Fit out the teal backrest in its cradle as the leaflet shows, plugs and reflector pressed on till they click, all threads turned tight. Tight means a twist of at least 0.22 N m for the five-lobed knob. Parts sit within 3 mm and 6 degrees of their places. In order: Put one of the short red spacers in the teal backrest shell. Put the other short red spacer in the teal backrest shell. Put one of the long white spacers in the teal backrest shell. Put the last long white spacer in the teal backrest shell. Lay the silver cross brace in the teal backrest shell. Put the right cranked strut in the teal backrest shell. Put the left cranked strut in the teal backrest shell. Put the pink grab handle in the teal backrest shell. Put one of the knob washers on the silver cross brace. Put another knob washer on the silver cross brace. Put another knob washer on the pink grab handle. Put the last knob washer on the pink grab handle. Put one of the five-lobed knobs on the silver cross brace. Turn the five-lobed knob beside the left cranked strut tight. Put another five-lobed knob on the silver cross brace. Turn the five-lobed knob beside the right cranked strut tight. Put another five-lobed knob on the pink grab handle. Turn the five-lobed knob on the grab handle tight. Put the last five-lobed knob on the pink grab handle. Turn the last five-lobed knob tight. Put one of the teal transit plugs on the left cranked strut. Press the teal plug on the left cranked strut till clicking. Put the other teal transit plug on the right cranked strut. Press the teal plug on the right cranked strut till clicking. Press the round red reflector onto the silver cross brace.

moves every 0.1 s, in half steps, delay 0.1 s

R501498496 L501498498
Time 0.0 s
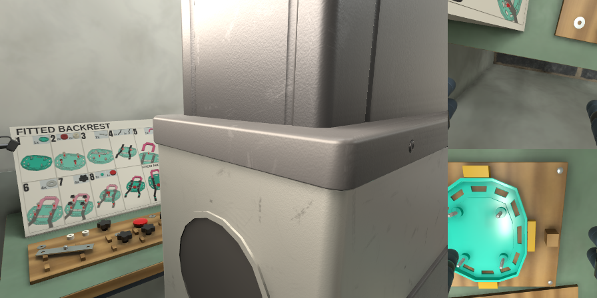C511 R489558496500600500436500577126t500425646i512574647m488574647e509474433 L365558402500600500564500423126t500575645i512426647m488426647e406472353

hold
hold
R501496498
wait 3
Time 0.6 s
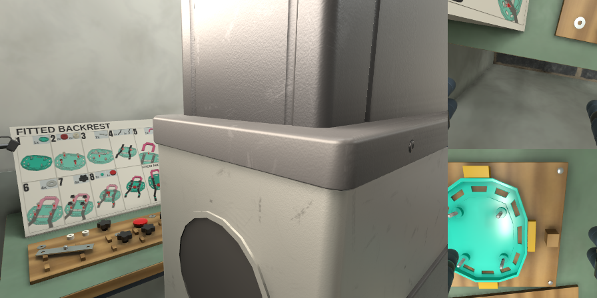C511 R489558496500600500436500577126t500425646i512574647m488574647e509474433 L365558403500600500564500423126t500575645i512426647m488426647e406472354

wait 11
R499498496501498502500 L501498496502504501500
R485498490506482505500 L498500499513518502500
R467498478510464512500 L494502500524538505500
R453496460513440515500 L496500493534560511500
R449492438516426518500 L502496479539574514500
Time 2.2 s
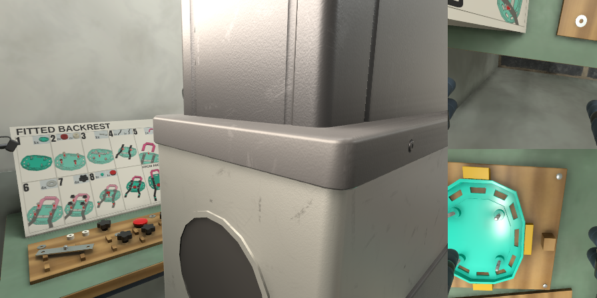C511 R486558494496600502427495568126t500425646i512574647m488574647e509480426 L364559403499600508554508416126t500575645i512426647m488426647e410478348

R456486415515416514500 L517488458536584515500
R472482396514412511500 L528478438528588517500
R490476380512412505500 L544468414518590518500
R509470368509414502500 L557460394510590520500
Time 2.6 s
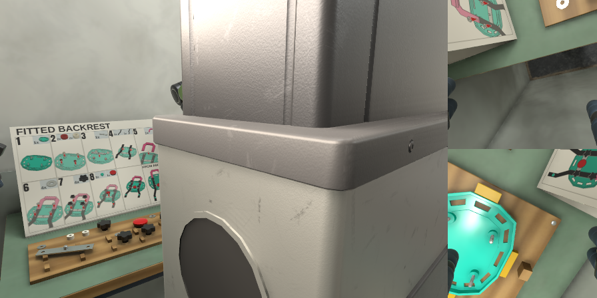C511 R478556481486599506405485526126t500425646i512574647m488574647e515493404 L366557397500596529508528404126t500575645i512426647m488426647e424492330

R531462358507416496500 L567452374501588518500
R549456354504418491500 L572446362493584519500
R565450358502424487500 L573442356486576517500
R575446366502430485500 L573438356482568516500
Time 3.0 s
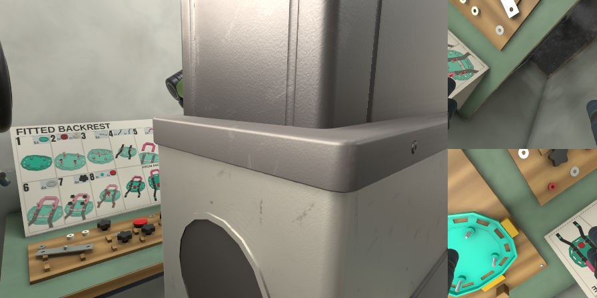C511 R483550457486599503404487477126t500425646i512574647m488574647e528499380 L377549376504596528458527414126t500575645i512426647m488426647e443499309

R583442376501438483500 L569434357479560514500
R584440388501444481500 L567430358477556513500
R572448412501458483500 L567424358472552512500
R499502502500502500500 L500498500502500499500
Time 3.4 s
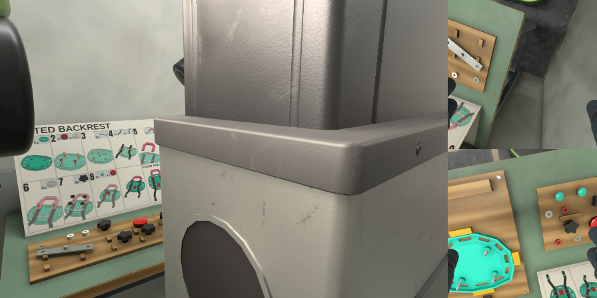C511 R497540437495600500417496444126t500425646i512574647m488574647e544498362 L387540357504598517432515428126t500575645i512426647m488426647e453499297

R472520533
hold
hold
hold
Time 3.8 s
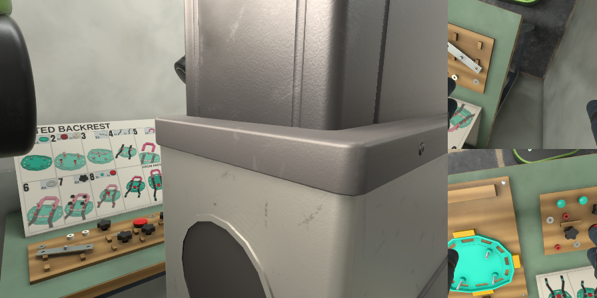C511 R495542439494600500415495447126t500425646i512574647m488574647e540499366 L386540357503598519432516428126t500575645i512426647m488426647e454499297

hold
B500497499
L502500499 B501489498
B503478496
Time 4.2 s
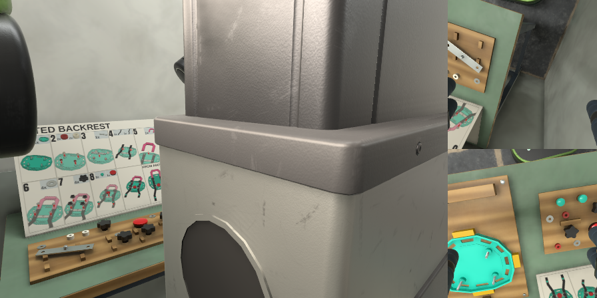C511 R495541439494600501415495448126t500425646i512574647m488574647e541499367 L387540357504598519432517429126t500575645i512426647m488426647e455499298

B504467495
L509498508499500502500 B505458493
B506449492
B507443490
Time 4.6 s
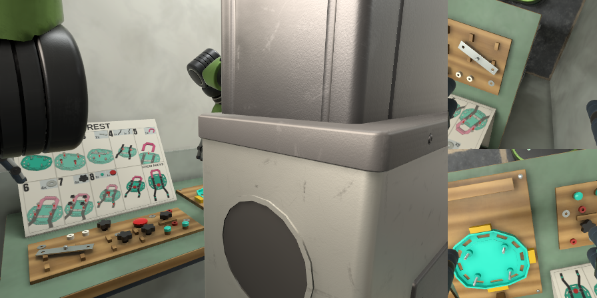C511 R509542452494600501414495450126t500425646i512574647m488574647e553499378 L399540372503598519430516430126t500575645i512426647m488426647e466499310

L504498499 B507438490
B507435489
L501498498 B507433489
B507434489
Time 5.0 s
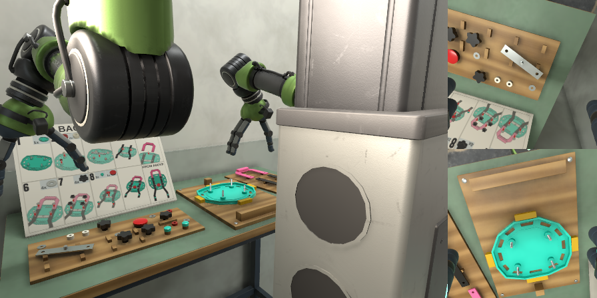C511 R529542469494600501413495452126t500425646i512574647m488574647e573499396 L417540392504598519429516432126t500575645i512426647m488426647e484499331

B506436489
B506439490
B506444491
B506451492
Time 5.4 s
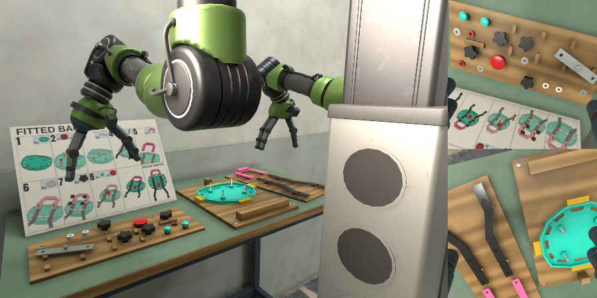C511 R552542487494600501411495454126t500425646i512574647m488574647e593499412 L438540413504598519427516434126t500575645i512426647m488426647e502499350

B505460493
B503470495
B502480497
B501490498
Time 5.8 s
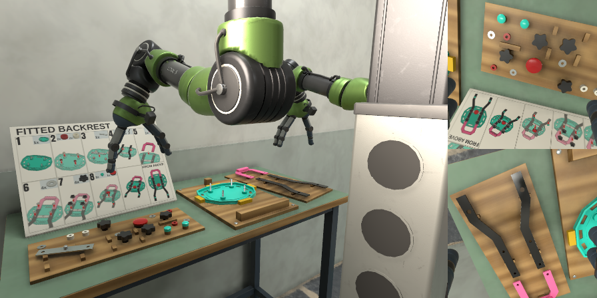C511 R566542498494600501410495456126t500425646i512574647m488574647e604499421 L450539426504598519425516435126t500575645i512426647m488426647e512499359

hold
hold
hold
hold
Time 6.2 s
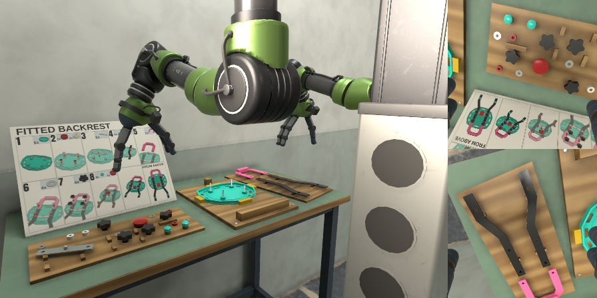C511 R567542498494600501410495456126t500425646i512574647m488574647e605499421 L451540426505598519425516436126t500575645i512426647m488426647e513499360

hold
hold
hold
hold
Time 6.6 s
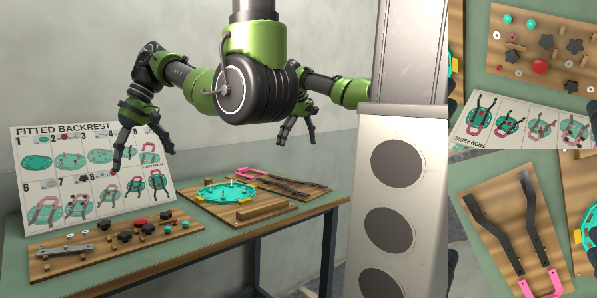C511 R567542498494600501410495456126t500425646i512574647m488574647e605499421 L451540427505598519425516436126t500575645i512426647m488426647e513499360

hold
R516488477501490496500 L508490477496506501500
R531478456500482492500 L518480455493514504500
R542470444499476490500 L530466425487524506500
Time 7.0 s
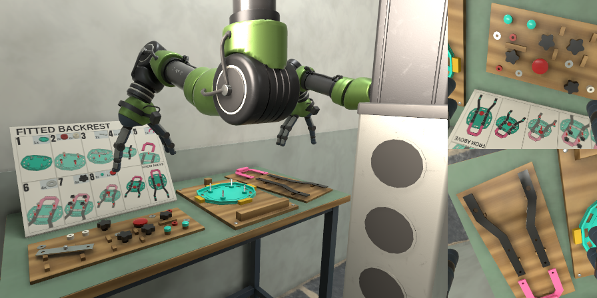C511 R569540496496600501412497452126t500425646i512574647m488574647e607499418 L452539424505598517423514437126t500575645i512426647m488426647e514499358

R541468446500478492500 L537456404482530509500
R529478462500484494500 L537450398479530508500
R515488481 L533450405479528508500
L526456424483522505500
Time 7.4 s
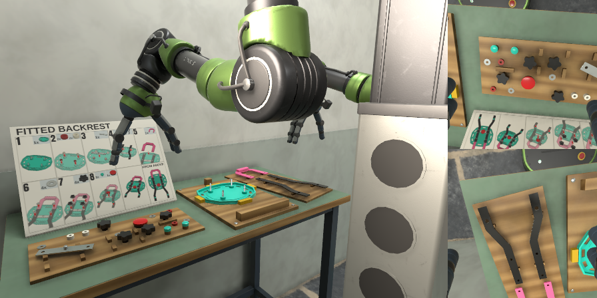C511 R574536489500600501417500444126t500425646i512574647m488574647e612497412 L457532410502600508414506449126t500575645i512426647m488426647e522496347

L519466442487516504500
L511480466
R500500500 L506490484496504501500
hold
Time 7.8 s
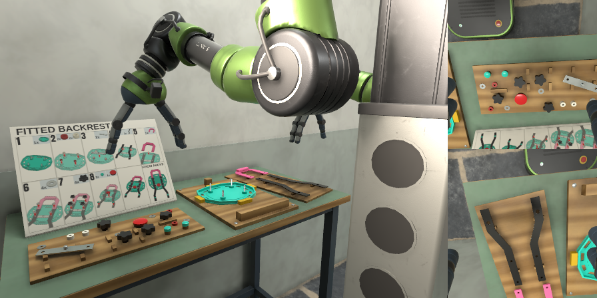C511 R574536489500600501418500443126t500425646i512574647m488574647e612497412 L460527401500600501410500456126t500575645i512426647m488426647e526494342

hold
hold
hold
R505514524500498500500t500508500i500492500m500492500 L502526529t500491500i500509500m500509500
R509532552499494498500t500512500i500488500m500488500 L501554560499500502500t500488500i500512500m500512500
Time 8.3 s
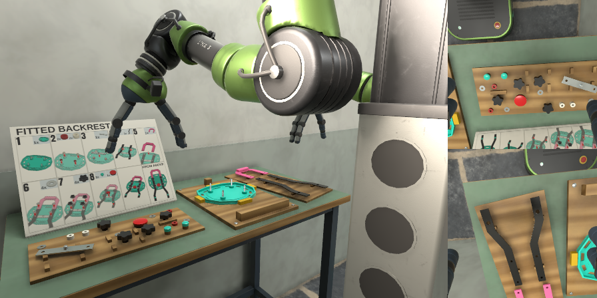C511 R574536489500600501418500443126t500425646i512573647m488573647e612497412 L460526401500600500410500457126t500575646i512426647m488426647e526495342

R512552584501490498500t500511500i500489500m500489500 L501584598t500489500i500511500m500511500
R514566606503488497500t500510499i500490499m500490499 L499602619499500504500t500489500i500511500m500511500
R516574618503488497500t500511500i500489500m500489500 L501612631499502504500t500489500i500511500m500511500
R517574622503488497500t500511500i500489500m500489500 L502616635t500489500i500511500m500511500
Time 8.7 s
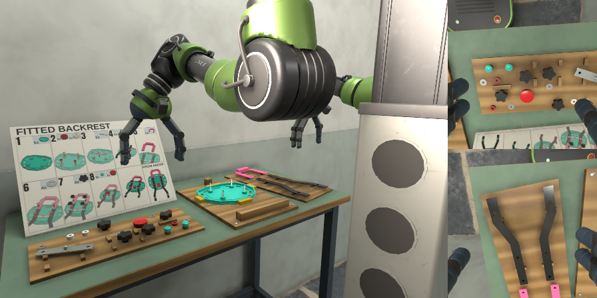C511 R576547505502600501421502438096t500442646i512556647m488556647e604499419 L460543419498600499410498457096t500557646i512444647m488444647e516498351

R517568614505488496500t500512500i500488500m500488500 L504614634499502504500t500489500i500511500m500511500
R516560599505490496500t500511497i500489496m500489496 L503614630t500489497i500511496m500511496
R514548577505492496500t500511492i500489491m500489491 L503618612t500489493i500511492m500511492
R510534555504494499500t500513485i500487485m500487485 L503620589501500502500t500488486i500513485m500513485
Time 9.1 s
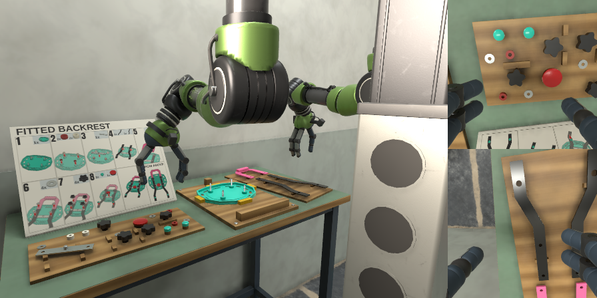C511 R579557521503600502425504434070t500455644i512543645m488543645e598500431 L460560439496600498410495458070t500545644i512457645m488457645e507500369

R505520532t500512487i500488488m500488488 L501608554t500488487i500512488m500511488
R502508514502498499500t500511492i500489493m500489493 L502586527t500489491i500510492m500510492
Rt500511497i500490498m500490498 L500554506t500490496i500510497m500510497
Rt500506499i500494499m500494499 Lt500491498i500506499m500511499
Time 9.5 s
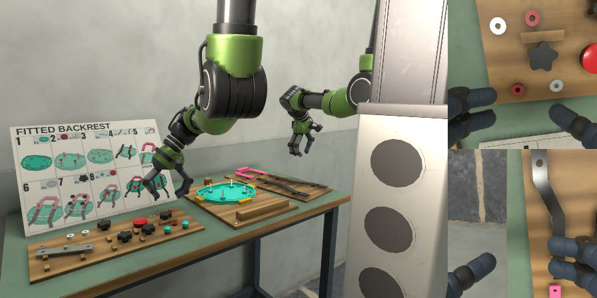C511 R580560528504600503426505433040t500470630i512528631m488528631e597499434 L460578449495600497410495458041t500530630i512472631m488472631e504499379

Rt500506499i500494499m500494499 Li500505500m500505500
Rt500502499i500499499m500499499 L501500498t500495500i500505500m500505500
Rt500503499i500498499m500498499 Lt500499500i500501500m500501500
Rt500501500i500499500m500499500 Lt500498499i500501499m500502499
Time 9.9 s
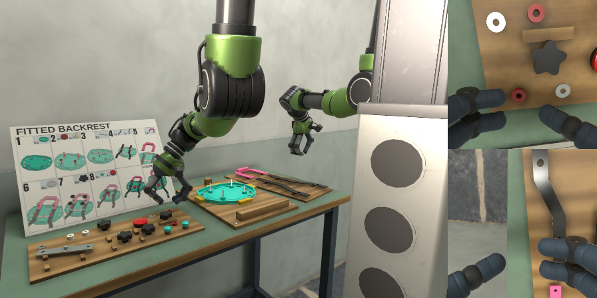C511 R580560527504600504426505433028t500477629i512522630m488522630e597499434 L460580449495600498410495458025t500522629i512479631m488480631e504499379

Rt500502500 L500500500t500499500i500501500m500501500
Rt500501501i500499501m500499501 L500502500t500498499i500502499m500502499
Rt500502500i500499500m500499500 L500506500i500502500m500501500
Rt500500501i500500501m500500501 L500510500t500500501i500500501
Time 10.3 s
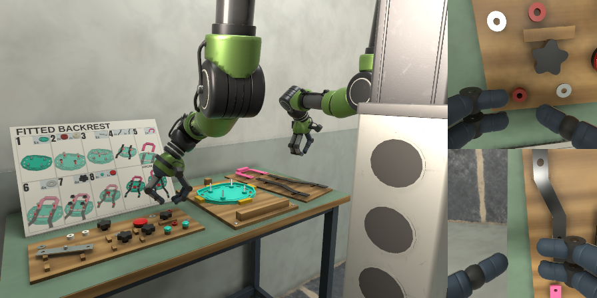C511 R580560527504600504426505433025t500479629i512521631m488521631e597499434 L461580449496600498410495458022t500520628i512480630m488481630e504499379

R501498498i500499500m500499500 L500512500t500499500i500501500m500501500
L500514500t500498501i500503500
L500514500t500499500i500502500
L499514498t500499500i500502500
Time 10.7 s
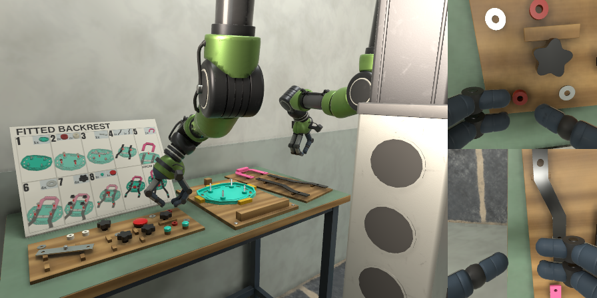C511 R580560527504600504426505433024t500479630i512520631m488520631e597499434 L460583449495600498410495458020t500519629i512482630m488482630e503498381

Rt500500499 L501514498t500498499m500501500
L501512498t500500501i500500501m500499500
L501512498t500498500i500501500m500501500
L501514498t500500501m500501501
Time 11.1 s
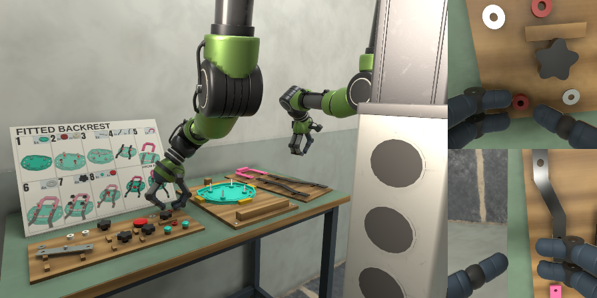C511 R580560527504600504426505433024t500479629i512520631m488520631e597499434 L460585449495600498410495458018t500518629i512483631m488482630e503498381

L499514498
L499514498
L499512498
L502512499
